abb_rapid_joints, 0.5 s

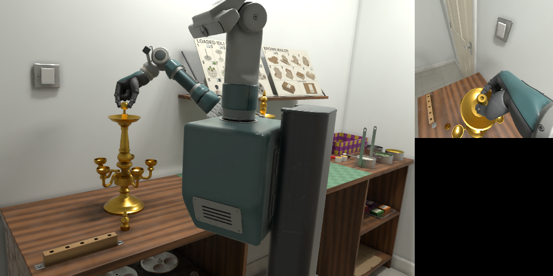R joints 90 49 -49 66 99 -90 12, 617 -253 391, -18 46 -87, 95 32 -3, 15, tips 15 23 124, 16 61 126, 7 46 63, -10 43 56, -22 42 51. Torso joints 680. Base. Camera -235 632 534, 48 -85 -21, -86 -50 5
MoveAbsJ [89.7,49.3,-48.9,66.2,98.9,-90.3,11.7], vmax, fine, tool0;
g_MoveTo 14.9;
Set_thumb [14.7,23.3,124.5];
Set_index [15.6,60.9,125.7];
Set_middle [6.7,45.5,63.0];
Set_ring [-9.7,43.2,55.7];
Set_little [-22.0,42.1,50.8];
Set_torso [680.2];
Set_base [0.0,0.0,0.0];

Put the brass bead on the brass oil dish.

MoveAbsJ [87.0,50.5,-48.5,68.3,99.0,-88.5,11.7], vmax, fine, tool0;
g_MoveTo 0.2;
Set_thumb [16.7,41.2,119.5];
Set_index [18.1,43.8,118.8];
Set_middle [6.7,45.2,63.2];
Set_ring [-9.8,43.5,55.5];
Set_little [-21.7,42.1,50.9];
Set_base [-0.1,0.0,0.0];
